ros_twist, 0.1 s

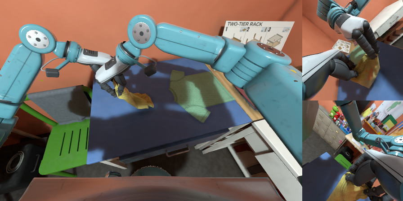R 400 132 1010, -2 9 -100, -24 97 9, 0, tips 15 30 124, 21 44 123, 4 45 125. L 485 153 1003, 6 -22 -97, -27 94 -23, 1, tips 16 -41 124, 21 -57 126, 4 -56 125. Base. Head 0 55. Camera 154 0 1316, 57 0 -82, 0 -100 0

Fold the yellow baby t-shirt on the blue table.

right_twist: {linear: {x: -0.034, y: -0.069, z: 0.136}, angular: {x: 0.25, y: 0.07, z: 0.00}}
right_gripper: {position: 0.000}
right_thumb: {thumb_x: 0.000, thumb_y: 0.000, thumb_z: 0.000}
right_index: {index_x: 0.000, index_y: 0.000, index_z: 0.000}
right_middle: {middle_x: 0.000, middle_y: 0.000, middle_z: 0.000}
left_twist: {linear: {x: -0.035, y: -0.062, z: 0.141}, angular: {x: -0.08, y: -0.03, z: 0.00}}
left_gripper: {position: 0.000}
left_thumb: {thumb_x: 0.000, thumb_y: 0.000, thumb_z: 0.000}
left_index: {index_x: 0.000, index_y: 0.000, index_z: 0.000}
left_middle: {middle_x: 0.000, middle_y: 0.000, middle_z: 0.000}
cmd_vel: {linear: {x: 0.000, y: 0.000}, angular: {z: 0.00}}
head: {pan: 0.00, tilt: 0.00}
